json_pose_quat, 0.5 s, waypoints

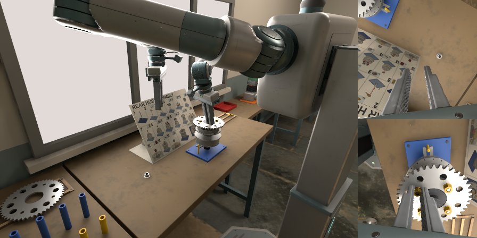R 356 81 187, -2 -28 -96, 100 -9 0, 13. L 439 316 297, 0 0 -100, -70 72 0, 27. Base. Camera -228 752 579, 71 -58 -40, -63 -78 1
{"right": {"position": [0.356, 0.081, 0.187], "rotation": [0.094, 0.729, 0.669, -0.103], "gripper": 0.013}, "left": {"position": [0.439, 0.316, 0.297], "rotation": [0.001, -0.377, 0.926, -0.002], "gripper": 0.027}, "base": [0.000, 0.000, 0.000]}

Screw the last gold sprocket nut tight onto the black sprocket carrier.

{"right": {"position": [0.356, 0.078, 0.187], "rotation": [0.030, 0.737, 0.674, -0.034], "gripper": 0.024}, "left": {"position": [0.440, 0.316, 0.297]}}
